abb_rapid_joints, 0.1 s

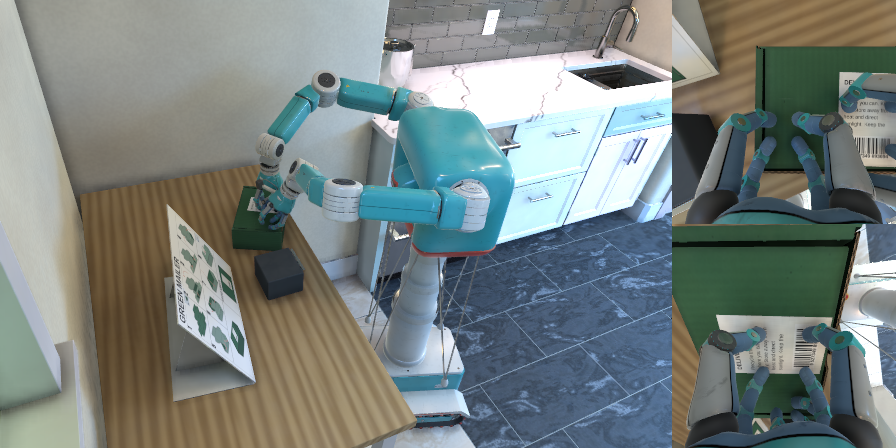R joints 98 34 -102 75 108 -67 -73, 535 -120 890, 2 0 -100, -62 78 -2, 57, tips 0 -35 123, 35 0 123, 0 35 123, -34 0 123. L joints 95 20 -93 83 65 -66 -139, 541 -19 896, 50 -5 -87, 53 -77 35, 30, tips 0 21 123, 20 0 123, 0 -22 124, -22 0 124. Torso joints 420. Base. Camera 527 1229 1870, -13 -78 -62, -99 11 7
T_ROB_R: MoveAbsJ [98.3,33.8,-102.2,74.7,107.6,-66.9,-73.2], vmax, fine, tool0;
T_ROB_R: g_MoveTo 57.1;
T_ROB_R: Set_thumb [0.0,-35.0,123.1];
T_ROB_R: Set_index [35.1,0.0,123.3];
T_ROB_R: Set_middle [0.0,35.5,123.2];
T_ROB_R: Set_ring [-34.1,0.0,122.8];
T_ROB_L: MoveAbsJ [95.4,20.2,-92.8,83.1,65.2,-65.7,-139.2], vmax, fine, tool0;
T_ROB_L: g_MoveTo 29.5;
T_ROB_L: Set_thumb [0.0,21.0,123.3];
T_ROB_L: Set_index [20.2,0.0,122.8];
T_ROB_L: Set_middle [0.0,-21.9,123.5];
T_ROB_L: Set_ring [-21.7,0.0,123.5];
Set_torso [420.3];
Set_base [0.0,0.0,0.0];

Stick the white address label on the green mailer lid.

T_ROB_R: MoveAbsJ [99.8,35.5,-101.5,77.0,107.4,-67.9,-72.3], vmax, fine, tool0;
T_ROB_R: g_MoveTo 97.0;
T_ROB_R: Set_thumb [0.0,-56.0,123.1];
T_ROB_R: Set_index [58.1,0.0,123.3];
T_ROB_R: Set_middle [0.0,59.5,123.2];
T_ROB_R: Set_ring [-65.1,0.0,120.8];
T_ROB_L: MoveAbsJ [97.0,21.6,-91.7,85.0,66.8,-67.2,-139.6], vmax, fine, tool0;
T_ROB_L: g_MoveTo 83.6;
T_ROB_L: Set_thumb [0.0,42.0,123.3];
T_ROB_L: Set_index [42.1,0.0,122.9];
T_ROB_L: Set_middle [0.0,-61.9,120.5];
T_ROB_L: Set_ring [-62.7,0.0,120.5];
